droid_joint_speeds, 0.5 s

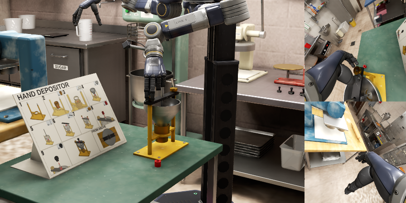R joints 61 96 -62 107 77 -89 45, 483 -238 1197, 0 0 -100, 100 0 0, 96, tips 15 -12 123, 21 106 124, 4 106 125, -13 107 122, -28 104 102. L joints 91 97 -106 112 53 -79 105, 364 498 1008, 1 0 -100, -25 -97 0, 30, tips 15 -23 124, 24 -69 125, 6 -68 125, -9 -42 57, -22 -42 51. Torso joints 643. Base. Camera 764 2041 1419, -25 -93 -26, -97 26 0

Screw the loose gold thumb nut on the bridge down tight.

[0.01, -0.01, 0.00, 0.01, 0.00, 0.00, 0.00, 0.00, 0.000, 0.000, 0.000, 0.000, 0.000, 0.000, 0.000, 0.000, 0.000, 0.000, 0.000, 0.000, 0.000, 0.000, 0.000, -0.57, 0.00, -0.04, -0.66, 0.74, -0.75, 1.24, 0.74, 0.000, -0.011, -0.001, -0.002, 0.005, 0.000, 0.000, 0.000, 0.000, -0.001, 0.004, 0.019, 0.001, 0.006, 0.017, 0.003, 0.000, 0.000, 0.000]
